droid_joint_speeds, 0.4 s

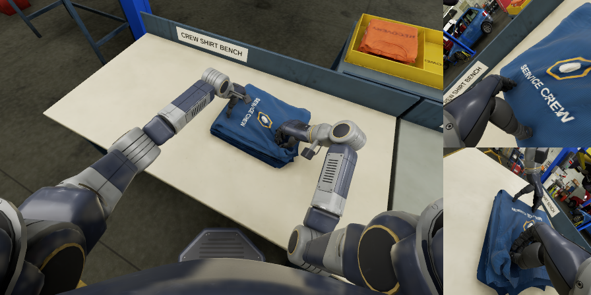R joints 17 10 6 98 39 -86 -55, 461 -219 81, 7 14 -99, 79 60 14, 4, tips 21 36 125, 21 55 125, 5 55 125, -12 56 121, -27 58 110. L joints -4 55 -50 45 38 -51 3, 638 -60 80, 1 -1 -100, -82 57 -1, 96, tips 15 8 123, 21 -106 124, 4 -107 125, -13 -107 121, -28 -103 103. Torso joints 640. Base. Head 0 60. Camera 96 1 684, 50 0 -87, 0 -100 0

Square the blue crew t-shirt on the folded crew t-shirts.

[0.03, 0.16, 0.01, -0.17, 0.00, -0.05, -0.08, 0.93, -0.013, 0.004, -0.002, 0.000, 0.000, 0.000, -0.001, 0.003, 0.002, 0.000, -0.001, 0.002, 0.000, 0.000, 0.000, 0.00, 0.00, 0.00, 0.00, 0.00, 0.00, 0.00, 0.00, 0.000, 0.000, 0.000, 0.000, 0.000, 0.000, 0.001, 0.001, -0.003, 0.000, 0.000, 0.000, 0.000, 0.000, 0.000, 0.000, 0.000, 0.000, 0.000, 0.00, 0.00]
